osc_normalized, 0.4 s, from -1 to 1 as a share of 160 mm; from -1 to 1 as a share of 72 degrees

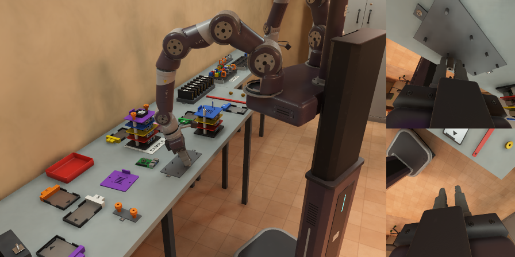R 391 -293 1067, 0 0 -100, 87 -50 0, 21. L 296 342 880, -21 -28 -94, 80 -60 0, 21. Base. Camera -554 1022 1604, 67 -57 -47, -66 -75 -4

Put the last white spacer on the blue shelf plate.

[0.000, 0.000, 0.000, 0.000, 0.000, 0.000, 0.56, -0.002, 0.002, 0.001, 0.000, 0.000, 0.000, 1.00, 0.000, 0.000, 0.000]
